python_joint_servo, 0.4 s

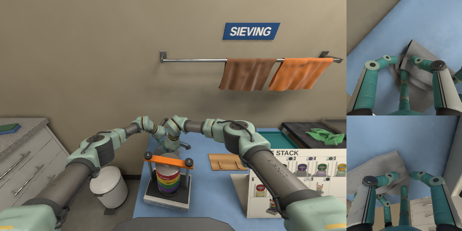R joints 80 4 -105 60 -109 75 87, 583 19 841, 4 13 -99, -62 78 8, 33, tips 0 -24 147, 21 12 147, -21 12 147. L joints 70 11 -89 37 -84 50 -114, 711 36 843, 31 -53 -79, -45 -81 37, 32, tips 0 24 147, 21 -12 147, -21 -12 147. Torso joints 416. Base. Head 0 36. Camera 116 1 1467, 81 0 -59, 0 -100 0
right.servo_j([1.396, 0.077, -1.839, 1.045, -1.910, 1.305, 1.516])
right.gripper.move(0.033)
right.move_thumb(0.000, -0.024, 0.147)
right.move_index(0.021, 0.012, 0.147)
right.move_middle(-0.021, 0.012, 0.147)
left.servo_j([1.229, 0.191, -1.555, 0.647, -1.466, 0.875, -1.995])
left.gripper.move(0.032)
left.move_thumb(0.000, 0.024, 0.147)
left.move_index(0.021, -0.012, 0.147)
left.move_middle(-0.021, -0.012, 0.147)
torso.move(0.416)
base.move(0.000, 0.000, 0.000)
head.move(0.001, 0.627)

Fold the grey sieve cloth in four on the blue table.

right.servo_j([1.415, 0.088, -1.838, 1.071, -1.909, 1.317, 1.525])
right.gripper.move(0.034)
right.move_index(0.022, 0.012, 0.147)
right.move_middle(-0.022, 0.013, 0.147)
left.servo_j([1.268, 0.268, -1.586, 0.797, -1.503, 0.860, -1.873])
left.gripper.move(0.035)
left.move_index(0.022, -0.013, 0.147)
left.move_middle(-0.023, -0.013, 0.147)
head.move(0.001, 0.625)
